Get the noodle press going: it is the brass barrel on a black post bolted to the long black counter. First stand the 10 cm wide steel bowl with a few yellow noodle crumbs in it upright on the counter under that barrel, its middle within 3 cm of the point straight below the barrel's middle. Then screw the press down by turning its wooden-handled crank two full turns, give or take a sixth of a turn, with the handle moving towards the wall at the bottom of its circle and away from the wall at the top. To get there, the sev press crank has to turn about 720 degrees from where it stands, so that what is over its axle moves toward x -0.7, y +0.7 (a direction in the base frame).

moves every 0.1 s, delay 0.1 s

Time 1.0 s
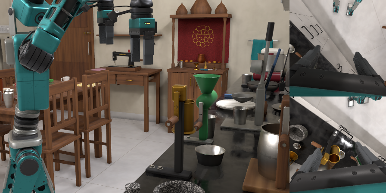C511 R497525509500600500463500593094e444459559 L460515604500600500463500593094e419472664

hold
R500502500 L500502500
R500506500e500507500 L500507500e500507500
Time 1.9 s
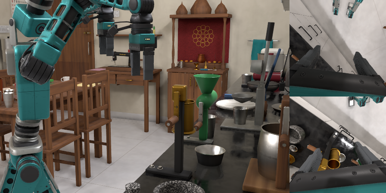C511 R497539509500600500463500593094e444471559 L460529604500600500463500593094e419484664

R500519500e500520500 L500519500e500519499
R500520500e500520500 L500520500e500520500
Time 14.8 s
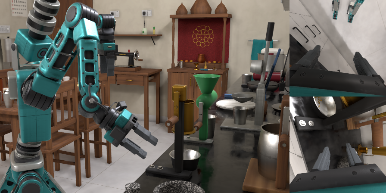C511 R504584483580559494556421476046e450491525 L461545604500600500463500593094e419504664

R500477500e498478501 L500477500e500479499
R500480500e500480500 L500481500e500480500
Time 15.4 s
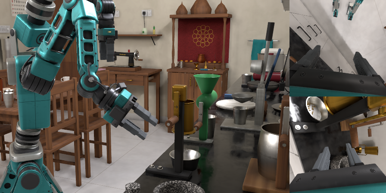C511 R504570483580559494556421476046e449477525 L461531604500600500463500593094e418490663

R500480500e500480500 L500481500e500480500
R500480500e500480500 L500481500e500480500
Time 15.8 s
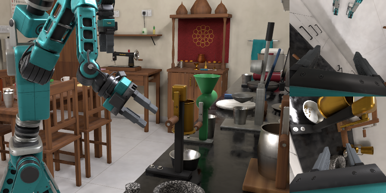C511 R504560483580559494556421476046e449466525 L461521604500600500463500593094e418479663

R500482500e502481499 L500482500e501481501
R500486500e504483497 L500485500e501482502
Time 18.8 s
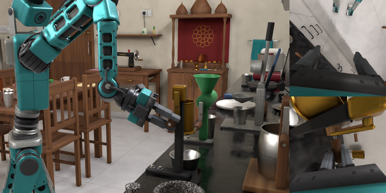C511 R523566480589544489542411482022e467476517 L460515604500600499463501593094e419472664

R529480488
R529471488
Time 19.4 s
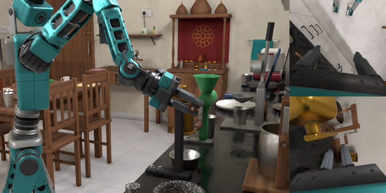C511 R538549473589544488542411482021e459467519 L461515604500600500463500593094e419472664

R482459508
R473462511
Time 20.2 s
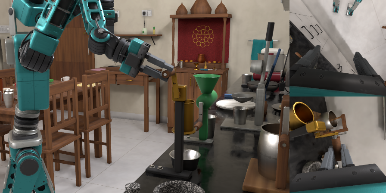C511 R514531484590542488540410483021e445455537 L461515604500600500463500593094e419471664

R476545510e521514488
R487552505e531522479
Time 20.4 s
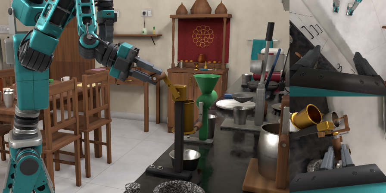C511 R507537487591540488538409483022e449457535 L460515604500600499463501593094e419472664

R500553500e537528474
R510551496e535533473
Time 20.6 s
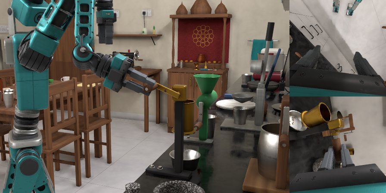C511 R505547488590542488540410483022e457462530 L460515604500600499463501593094e419472664

R520546492e531532476
R528537489
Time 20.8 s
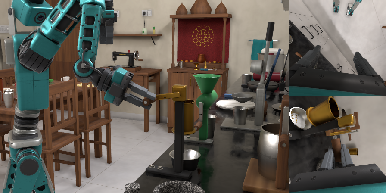C511 R507556486590542488540410483021e463469524 L460515604500600499463501593094e419472664

R535526486
R541516483
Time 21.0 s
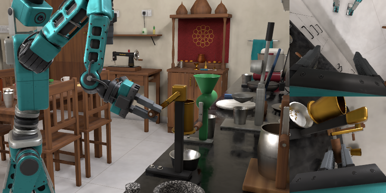C511 R511562485590542488540410483022e466472522 L460515604500600499463501593094e419472664

R544502482
R543489483
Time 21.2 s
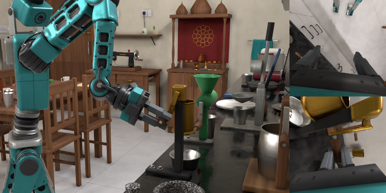C511 R521566480589543488541410482022e469477520 L461515604500600500463501593094e419472664

R537476485
R531467488
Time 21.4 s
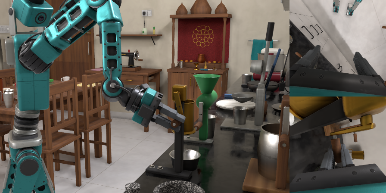C511 R530564477589545488542411482021e468476519 L461515604500600500463500593094e419472664

R521459492
R512459496
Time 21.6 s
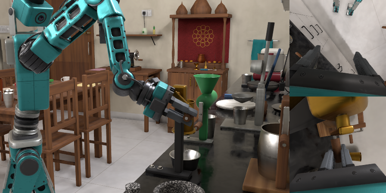C511 R536557474589544488542411482022e465472520 L461515604500600500463500593094e419472664

R500456501
R491455505
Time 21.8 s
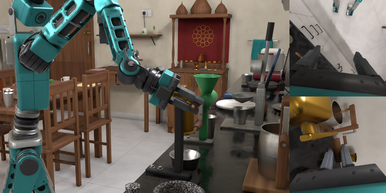C511 R538548473589544488542411482021e460467522 L461515604500600500463500593094e419472664

R481463509
R474467512
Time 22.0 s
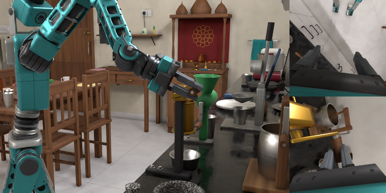C511 R535539475589544488542411482022e454461524 L461515604500600500463500593094e419472664

R467477514
R462485516e479486524
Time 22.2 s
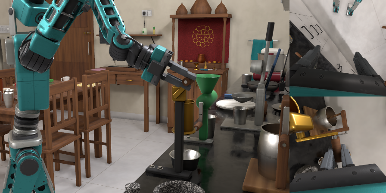C511 R529533477589545488542411482022e448457528 L461515604500600500463500593094e419472664

R458495518e488493528
R458506518e492497520
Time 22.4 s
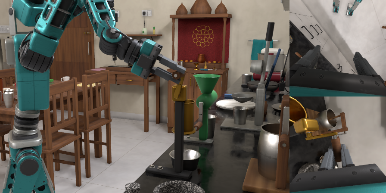C511 R521531480589543488541411482022e445455534 L461515604500600500463500593094e419472664

R462520516e499501506
R468533514e510507495
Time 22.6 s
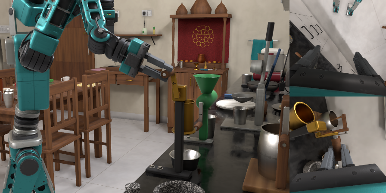C511 R513532484590542488539410483022e445455536 L461515604500600500463500593094e419472664

R476545510e523514486
R487553506e532523478
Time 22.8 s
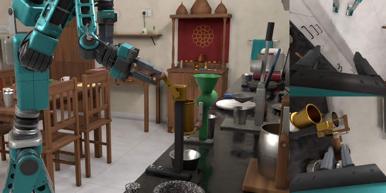C511 R507537487591540488538409484021e449457534 L460514604500600499463501593094e419471664

R500554500e536529474
R510552496e536533474
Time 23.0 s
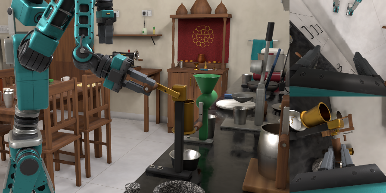C511 R505547488590542488540410483021e456462529 L460515604500600499463501593094e419472664

R521545491e532533476
R529537488e524529481
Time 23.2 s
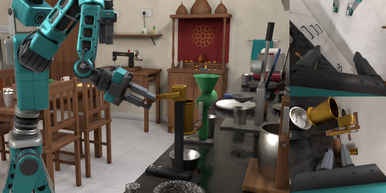C511 R507556486590542488540410483022e463469524 L460515604500600499463501593094e419472664

R531524488e516523487
R530514488e509514492
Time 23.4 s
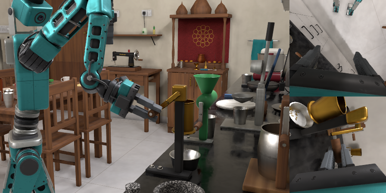C511 R511562485590543488541410483022e465472522 L460515604500600499463501593094e419472664

R525505490
R521502492
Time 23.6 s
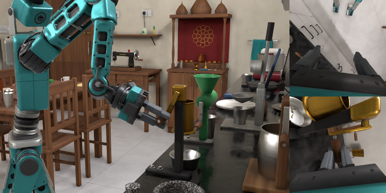C511 R518566482589544488542411482022e468475520 L460515604500600500463500593094e419472664

R512497495
hold
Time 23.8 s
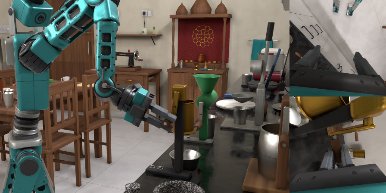C511 R521567480589544488542411482022e468476519 L460515604500600500463500593094e419472664

R503496499
hold
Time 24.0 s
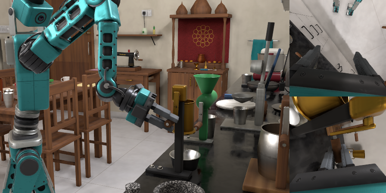C511 R521567480589545488542411482022e468476519 L461515604500600500463500593094e419472664

R504498499499500499518
hold
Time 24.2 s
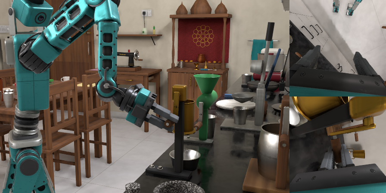C511 R521567480589545488542411482022e468476519 L461515604500600500463500593094e419472664

hold
hold
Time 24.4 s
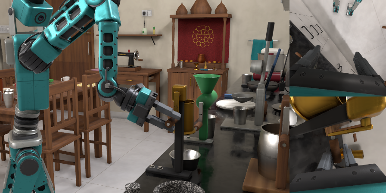C511 R523565480589543488541410483039e468476520 L460515604500600500463500593094e419472664

R498502500500500501508
R493500501
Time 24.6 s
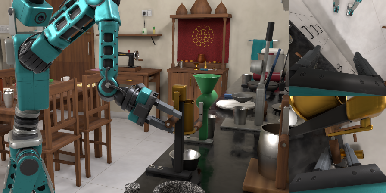C511 R522566480589544488541411483047e468476520 L461515604500600500463500593094e419472664

R487495502501500500520
R478490503
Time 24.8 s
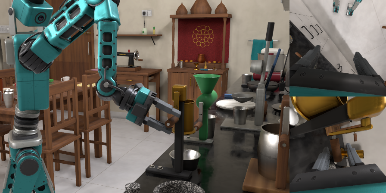C511 R520565481589544488541411482056e467475520 L461515604500600500463500593094e419472664

R471486503500500500530
R468484503
